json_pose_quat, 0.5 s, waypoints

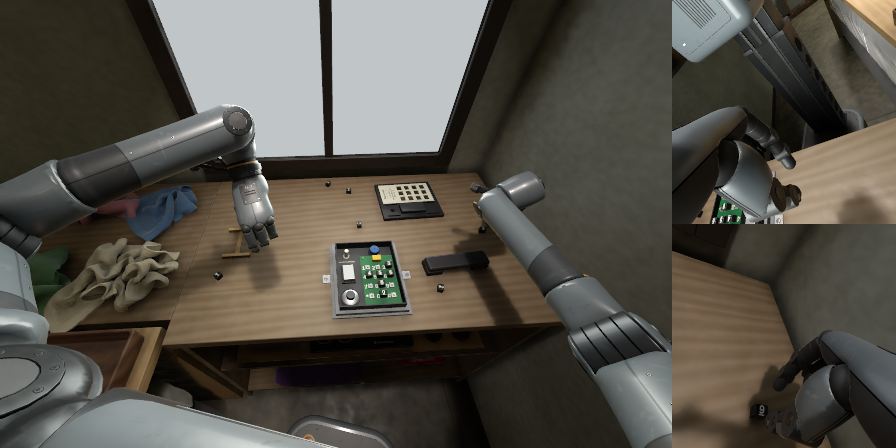R 745 -334 59, 0 0 -100, 89 -46 0, 11, tips 16 28 124, 25 66 125, 6 44 75, -13 40 67. L 438 251 194, 0 0 -100, 83 56 0, 7, tips 16 -30 123, 25 -63 125, 6 -43 75, -13 -40 66. Base. Head 11 48. Camera 127 16 642, 65 13 -75, 20 -98 0
{"right": {"position": [0.745, -0.334, 0.059], "rotation": [0.001, -0.855, -0.519, -0.001], "gripper": 0.011, "thumb": [0.016, 0.028, 0.124], "index": [0.025, 0.066, 0.125], "middle": [0.006, 0.044, 0.075], "ring": [-0.013, 0.040, 0.067]}, "left": {"position": [0.438, 0.251, 0.194], "rotation": [0.002, 0.469, 0.883, 0.000], "gripper": 0.007, "thumb": [0.016, -0.030, 0.123], "index": [0.025, -0.063, 0.125], "middle": [0.006, -0.043, 0.075], "ring": [-0.013, -0.040, 0.066]}, "base": [0.000, 0.000, 0.000], "head": [0.200, 0.843]}

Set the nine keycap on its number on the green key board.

{"right": {"position": [0.746, -0.334, 0.022], "rotation": [0.001, -0.852, -0.523, -0.001], "index": [0.025, 0.065, 0.125], "middle": [0.006, 0.044, 0.074]}, "left": {"position": [0.438, 0.251, 0.193], "ring": [-0.013, -0.040, 0.067]}}
